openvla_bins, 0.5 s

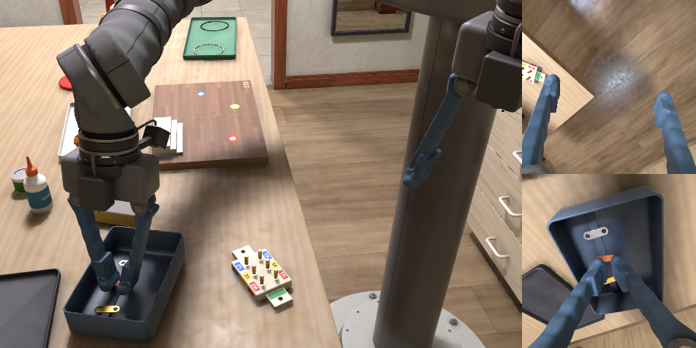R -174 128 657, -5 92 39, 97 13 -20, 7. L 202 28 486, 0 82 57, 70 41 -59, 124. Camera 1327, 0 -82 -57

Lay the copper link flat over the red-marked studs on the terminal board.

128 127 129 128 124 123 61 128 128 128 128 128 128 255
